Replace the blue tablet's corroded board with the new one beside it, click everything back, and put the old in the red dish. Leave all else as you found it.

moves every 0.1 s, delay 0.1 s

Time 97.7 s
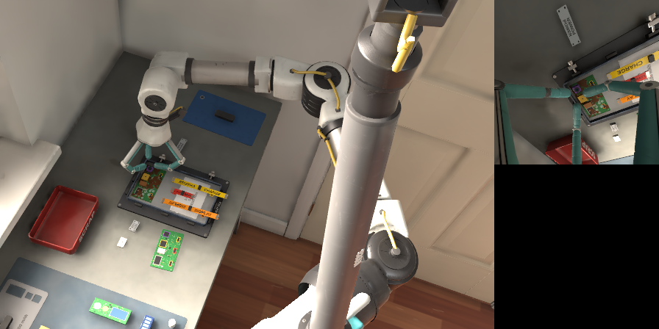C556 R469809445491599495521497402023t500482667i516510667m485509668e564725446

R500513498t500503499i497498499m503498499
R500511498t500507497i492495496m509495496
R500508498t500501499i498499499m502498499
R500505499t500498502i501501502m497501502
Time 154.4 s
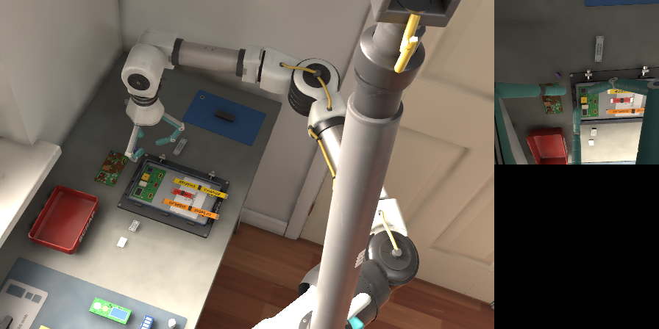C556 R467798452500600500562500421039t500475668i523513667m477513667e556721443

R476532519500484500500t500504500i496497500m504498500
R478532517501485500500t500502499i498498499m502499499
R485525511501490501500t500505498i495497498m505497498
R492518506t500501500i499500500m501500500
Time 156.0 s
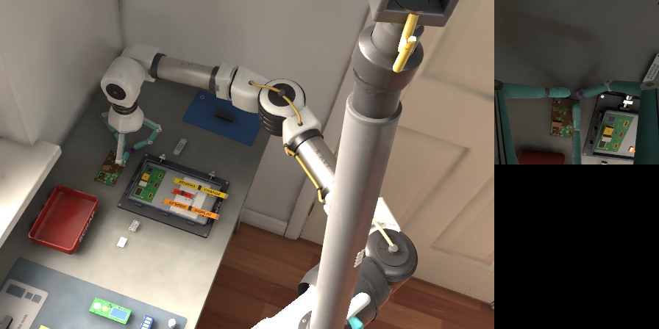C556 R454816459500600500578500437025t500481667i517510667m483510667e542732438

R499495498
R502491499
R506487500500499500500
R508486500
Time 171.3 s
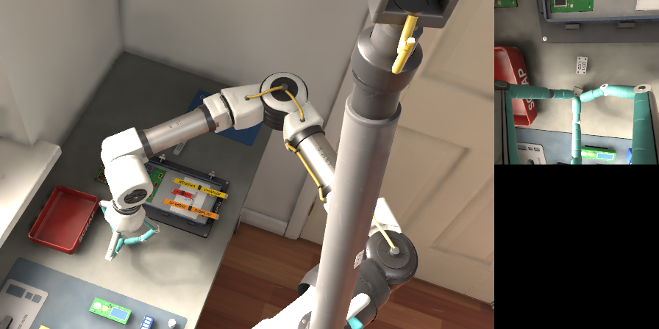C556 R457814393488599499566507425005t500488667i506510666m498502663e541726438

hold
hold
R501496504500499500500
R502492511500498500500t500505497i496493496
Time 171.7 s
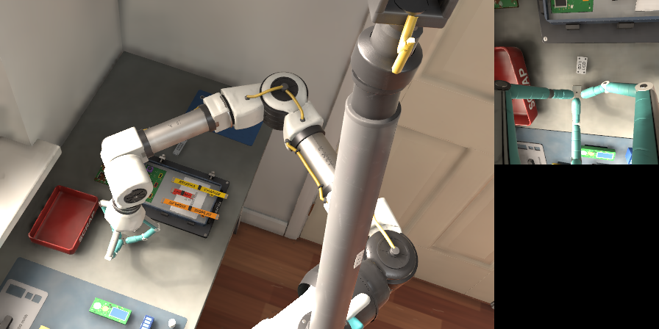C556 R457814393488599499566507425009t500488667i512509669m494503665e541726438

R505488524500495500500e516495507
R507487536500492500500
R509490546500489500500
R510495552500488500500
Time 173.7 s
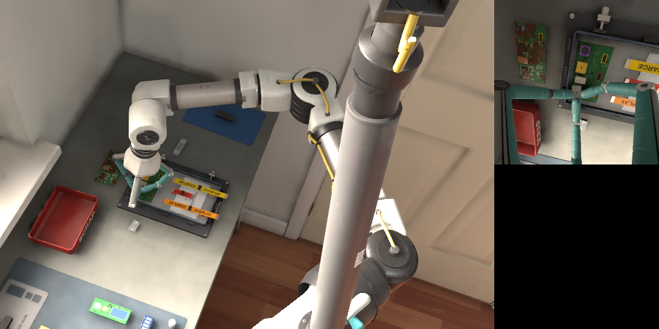C556 R463813426489599497575507435009t500487668i512508667m494503665e558728445

R498501498500513500500
hold
R499500499500502500500t500506497i495493497m501500499
Ri494492496m502499499
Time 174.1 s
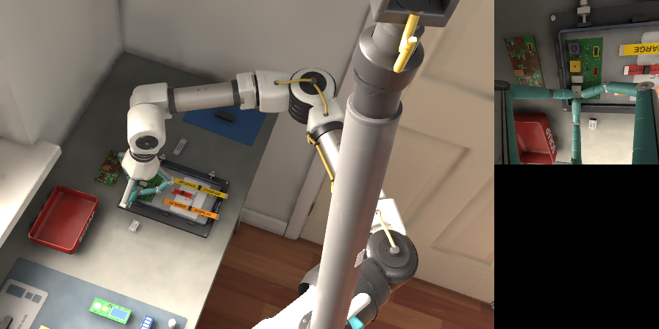C556 R462814426488599499561507421010t500487668i513508667m494503665e557728444

Rt500507496i492491495m503499498
Rt500506497i494493497
Rt500502499i498498499m499500500
Rt500499500i501500500m497501501
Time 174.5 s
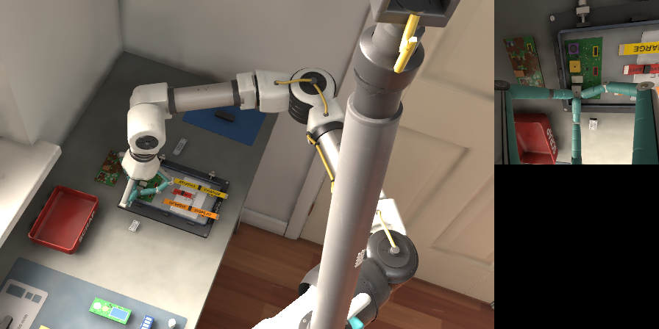C556 R462814426488599499560507421008t500488667i512508667m497502663e557728444

Rt500498500i501501500m496502501
Rt500497500i502501500m497502501
Rt500497500i503501500m497502500
Rt500495500i503502500m497502500
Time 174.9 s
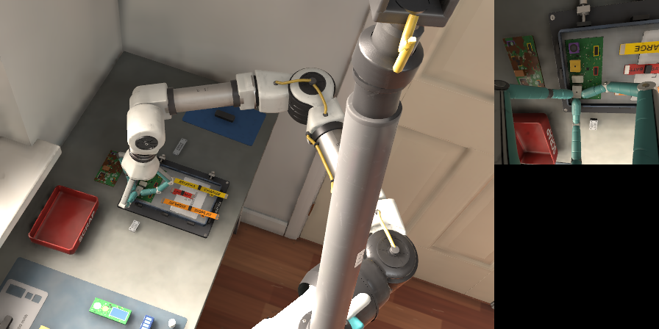C556 R462814426488599499561507421012t500486667i513509667m493504664e557728444

Ri501501500
Rt500495501
R500499499i499499500
Rt500496502
R500497499
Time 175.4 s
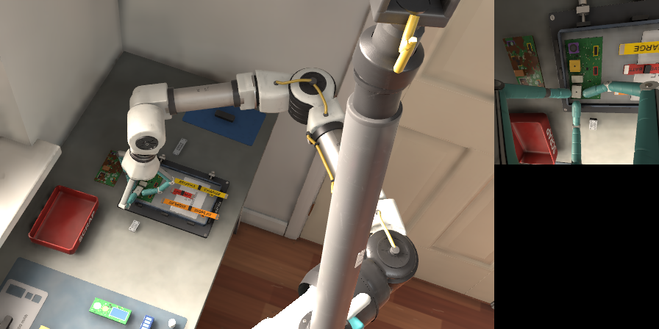C556 R462814426488599499561507421018t500482666i515510667m490505664e557728444

R500495499
R499494499t500497502
R500495499t500501500m498501501
R500496498t500502499m496503502
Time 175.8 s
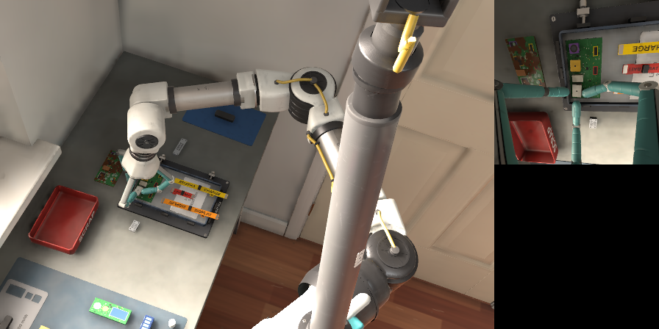C556 R462813426488599499561507421020t500479668i515509667m490506665e557728444

Rt500503499m495503502
hold
R500499499m498501501
Ri501500500
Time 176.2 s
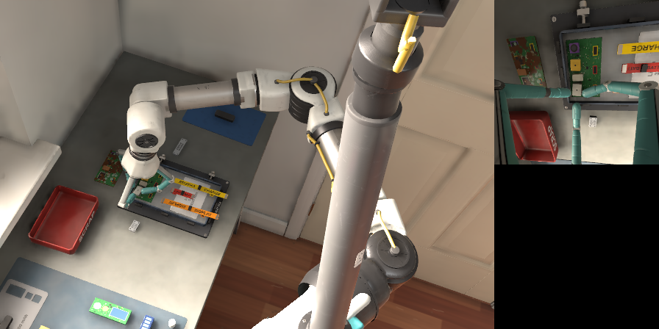C556 R462812426488599499561507421022t500482667i515509667m485509667e557727444

Rt500503500i498498500m502499501
Rt500505500i496497500m504498500
Rt500505500m504498500
Rt500505500i496498500m504498500
Rt500505500i496498500m504498500
Ri496498500m504498500
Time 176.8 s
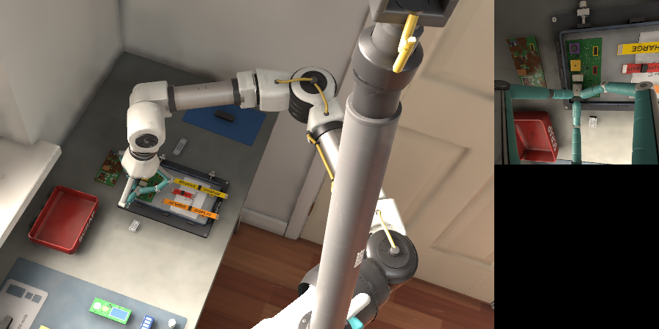C556 R462812426488599499561507421012t500488667i511506667m489507667e557727444

Rt500506496i493496496m507496496
Rt500501500i499499500m501499500
R500499499500500499500t500499501
R503499501501500493500
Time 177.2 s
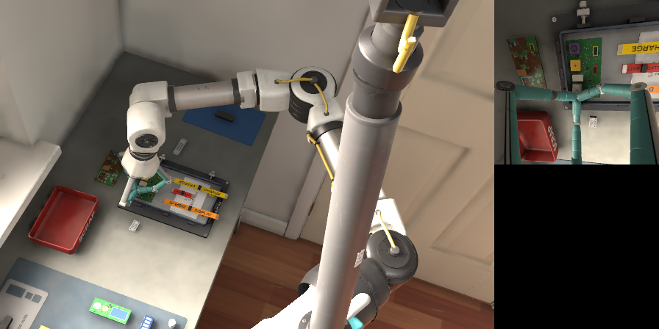C556 R462813426488599499561507421001t500493666i506504666m494504666e557727444

R505500503501500488500
R504501503501500489500m500500501e480496493
R502504501e489500496
R501506500e495501498
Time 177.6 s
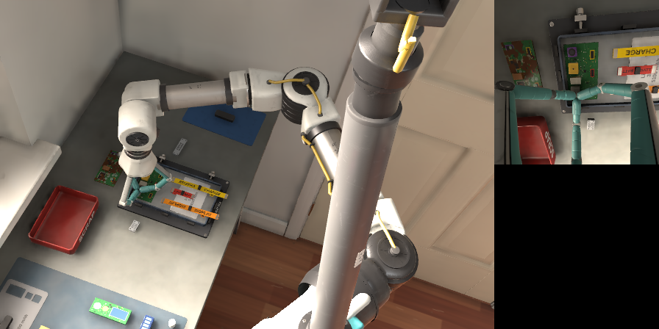C556 R464813427499600500561501421003t500492668i507504667m493504667e552727442

R501509499e498506500
R500512499
R500515499
R500515499i500500501
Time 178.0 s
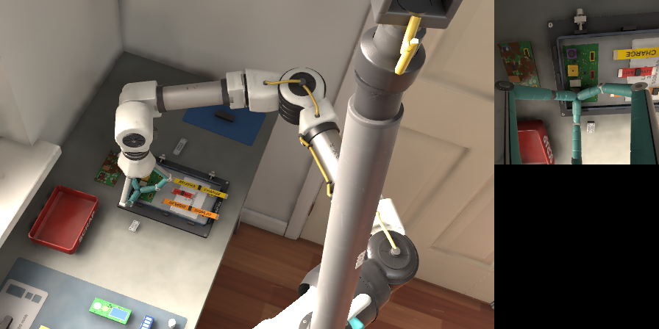C556 R464815428500600500561501421003t500493665i507504666m493505666e551727442

R501513498t500500502i498498500m502498500
R501506498t500504499i493496497m507495497
R501499498t500508496i488493493m512492493
R501492498t500510495i486492492m513492492
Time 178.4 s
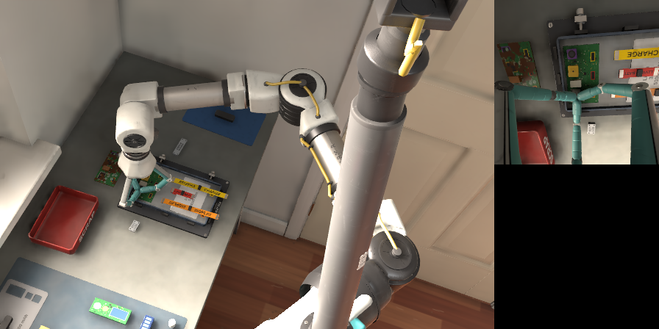C556 R464815428499600501561501421001t500493664i506504665m495504665e551727442

R500485498t500508496i488493494m512494494
R500480498t500496504i503502503m497502503
R500481498
R501487499t500497503
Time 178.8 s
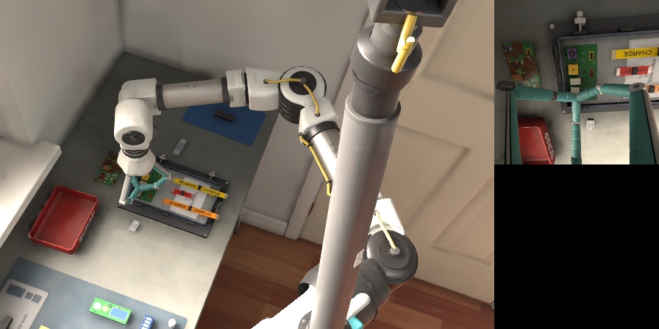C556 R464810428500600500561500421000t500494666i506503666m495503666e552724442

hold
hold
hold
hold
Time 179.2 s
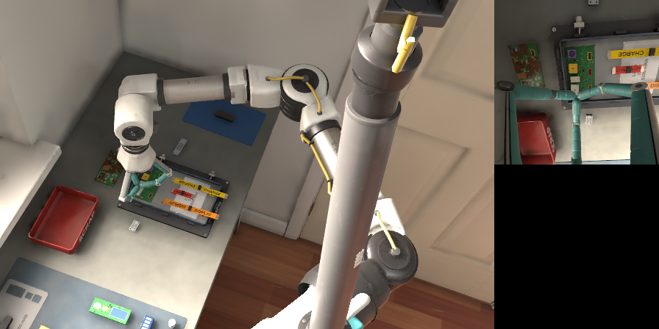C556 R464808428500600500561500421004t500492668i507504667m493504667e552724442

R505497497499497500500t500496500i503502500m497502500
R512496495498493500500
R526495491497487500500m497502500
R538496487496480500500
R549497483495475501500
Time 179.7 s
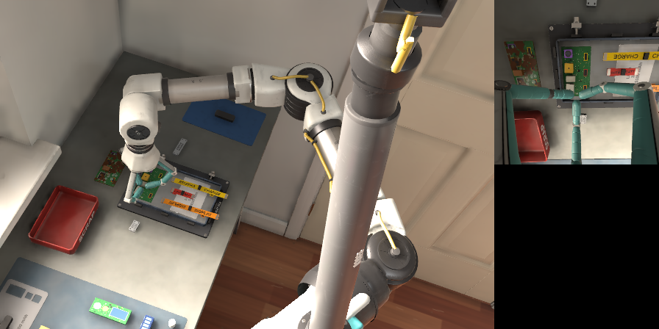C556 R468808426500600498567499425011t500488668i510506667m490506667e556724443

R554498482494472501500
R553499482493472501500e551506509
R549499483494474501500
R537499486495480501500
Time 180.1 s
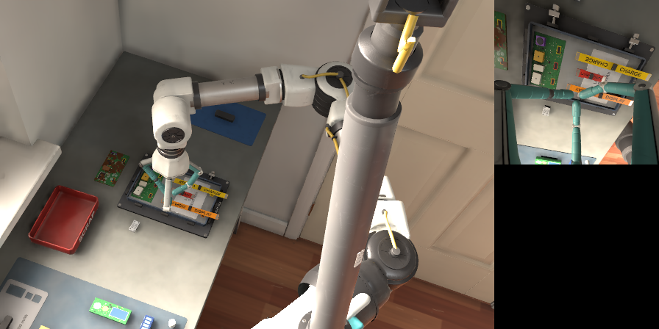C556 R488807420500600491589496454011t500488668i510506667m489506667e576725448

R526499490497487501500
R513499494498493500500
hold
hold
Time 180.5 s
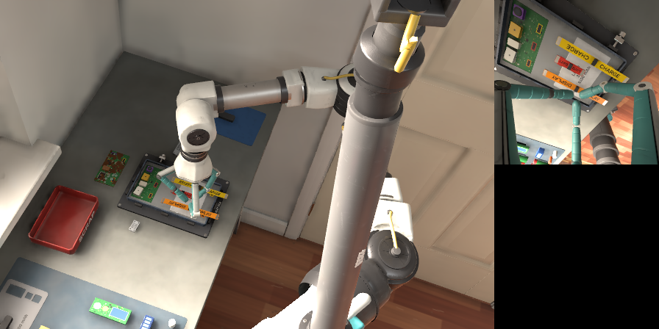C556 R497807417500599488595496468011t500488668i510506667m489506667e582726448

hold
R499504499500499500500
R499508499
R499512499500499500500
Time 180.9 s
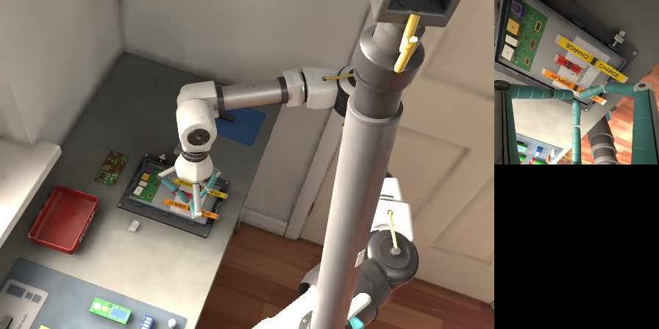C556 R497807417501599487595495469011t500488668i510506667m489506667e582727448

R500512499
R500511499
R500509499
R500506499
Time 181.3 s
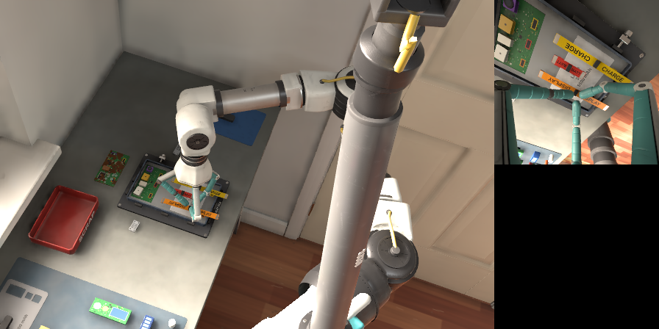C556 R497811417501599487595495470011t500488668i510506667m489506667e582729448

R500503498
R500501498
hold
hold
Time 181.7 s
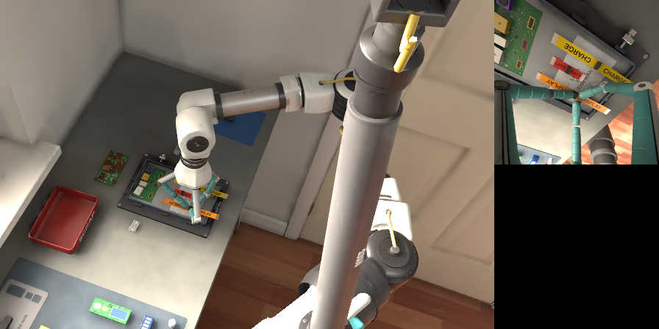C556 R497814417501599487595495470011t500488668i510506667m489506667e582730448

hold
Rt500505500i496497500m504498500
hold
Rt500505500i496498500m504498500
Rt500502498i497499498m503499498
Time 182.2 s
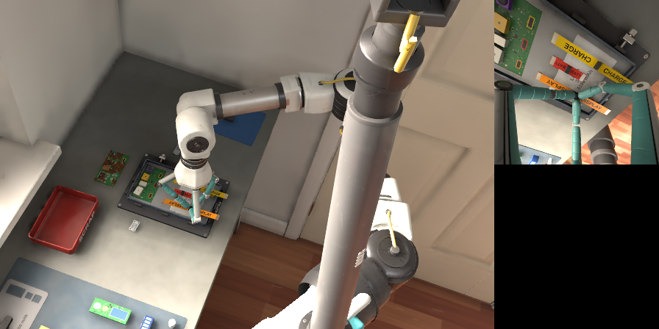C556 R497814417501599487595495470006t500491668i509505668m491505668e582730448

Rt500503497i495497496m506497496
hold
R500499499t500503498
R500498499i494497496
R499497499t500504498i493496496m507496496
R498495499t500505498i492496496m508496495
R495495500
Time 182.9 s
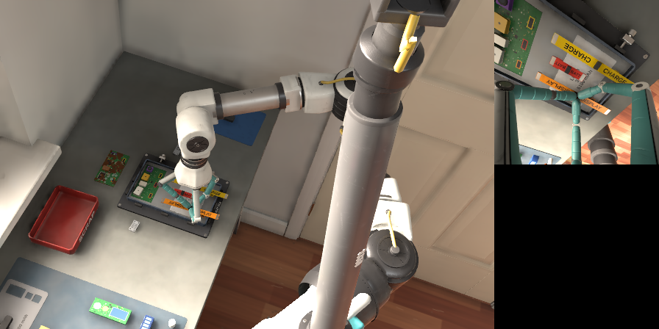C556 R497813417501599487595495470005t500493666i508504667m491505668e582730448

R492496502t500506497i491495495m510495494
R488498503500501501500t500507496i490495494
R485499504501501502500i489494493m511494493
R484499504501502503500
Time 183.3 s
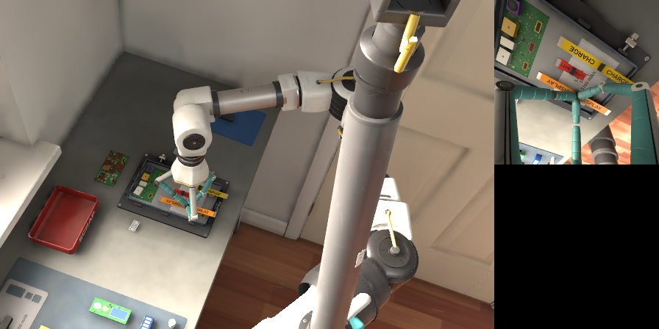C556 R494812418500599487595496469005t500493666i508505667m491505668e579730448

R485498503502501503500t500508495i488493492m513493492
R488498503501501503500
Rt500510494i486492491m514492491
hold
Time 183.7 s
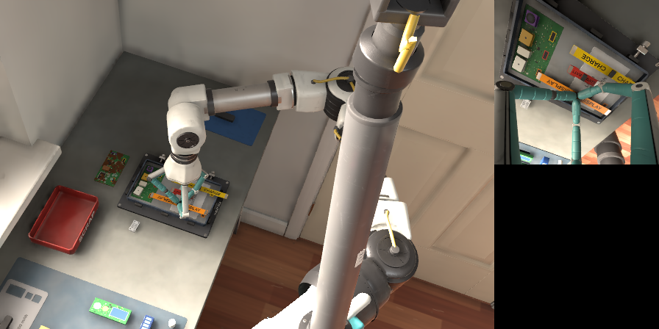C556 R489812419497599488595499468005t500493666i508505667m491505668e577730448

hold
hold
R500502498501500501500
R500504498502500501500
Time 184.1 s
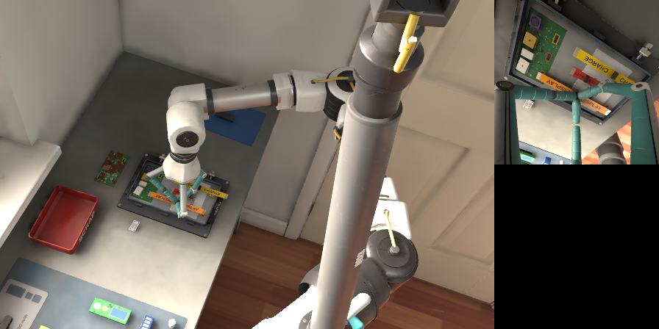C556 R488812420496599488595500468005t500493666i508505667m491505668e577730448

R500505498
R500504499
R500504499501500500500
R500505499
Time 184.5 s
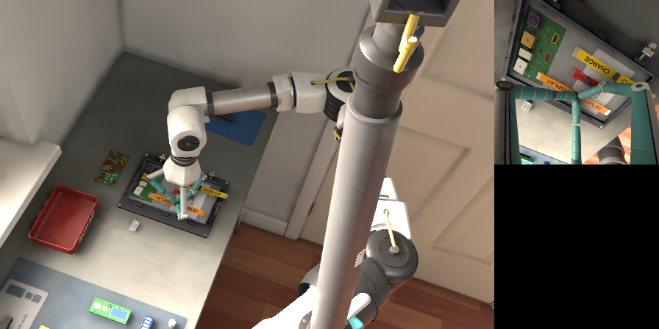C556 R488814420495599490595501468005t500493666i508505667m491505668e577730448

R500508499
R500511499
R500513499e500504500
R500514499
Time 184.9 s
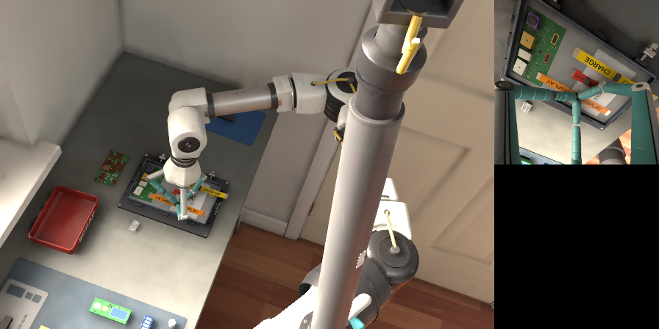C556 R488815420495599490595502468005t500493665i508505666m491505667e577731448

R500514499
R501513499
R501508498
R501503498
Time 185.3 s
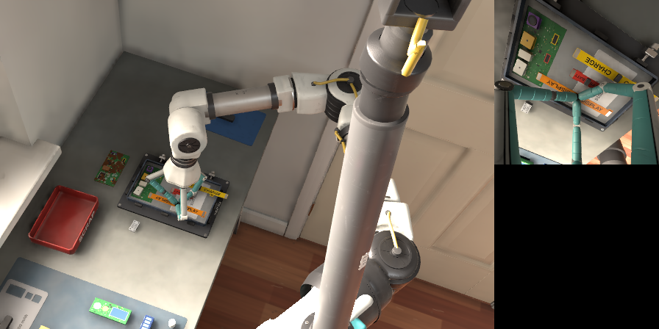C556 R488815420494599491595502468005t500494664i508506665m491506666e577730448

R501500498
R501497498
hold
hold
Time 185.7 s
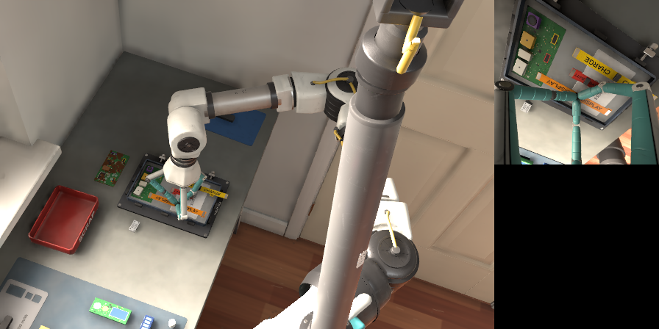C556 R488815420495599490595502468005t500493665i508505667m491505667e577730448

hold
Rt500505497i493496496m508496496
Rt500500499i499500500m501500500
Rt500499500i501501500m499501500
Rt500498500i502501500m498501500
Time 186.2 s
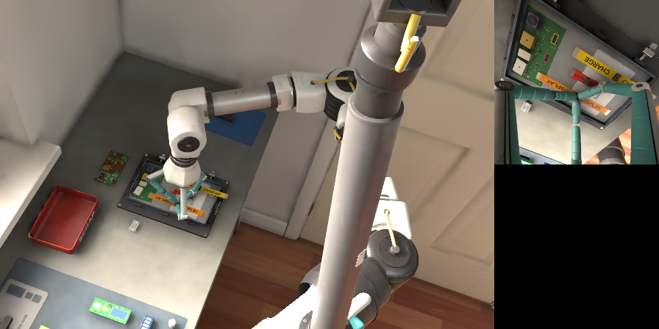C556 R488814420495599490595501468005t500492665i509505667m491505667e577730448

hold
Rt500498501
R500497499t500498501i501501500
R500493499t500498501
R502487501501500499500t500498501
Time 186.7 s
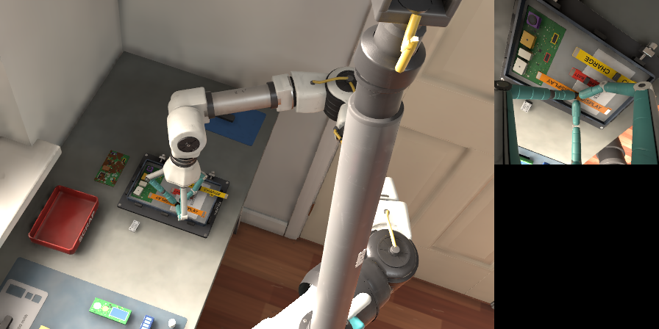C556 R488814420495599490595501468010t500489666i511506667m489506667e577729448

R506480505503500498500
R513480510506500497500
R520485516509500494500
R525492520511500493500
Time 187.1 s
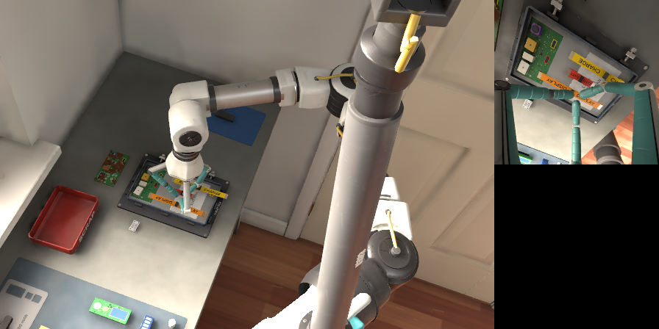C556 R491808422497600495595501468011t500488667i511506667m489506667e578726448

R526496522511500492500
R523498520510500493500
R518498515508500494500
R511499508
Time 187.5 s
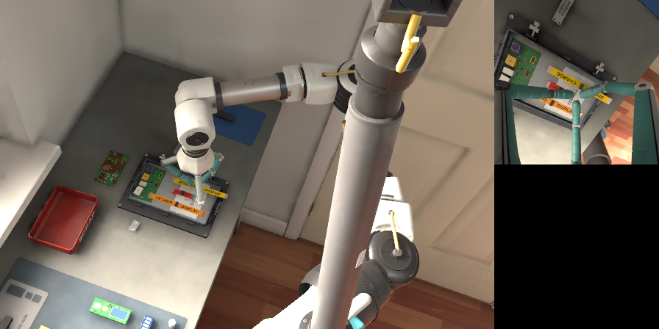C556 R500807431506600507595497468011t500488667i511506667m489506667e581722448

R505499503
R502499500501500499500
hold
hold
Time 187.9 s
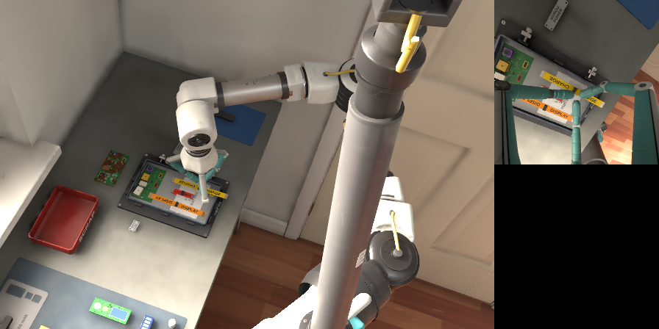C556 R503807433508599510595495468011t500488667i511506667m489506667e582721448

R499504499e500500500
R500508499500499500500
R500512499
R500512499
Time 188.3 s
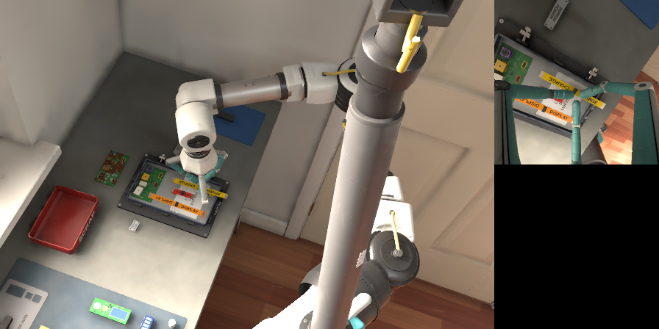C556 R502809433508599510595495468011t500488667i511506667m489506667e581722448

R500511499
R499508499
R499505499
R500503499
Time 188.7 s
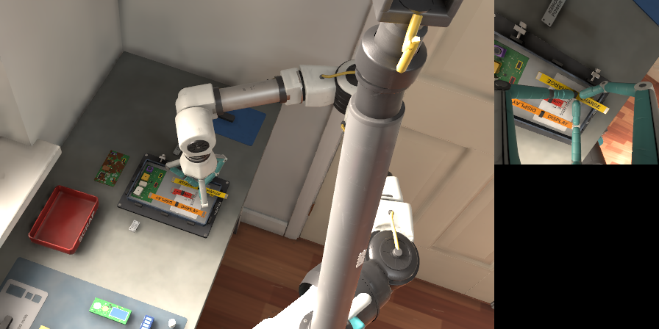C556 R502813433508599510595495469011t500488667i511506667m489506667e581723448

hold
hold
hold
Rt500502500i498499500m503499500
Rt500505500i496498500m505498500
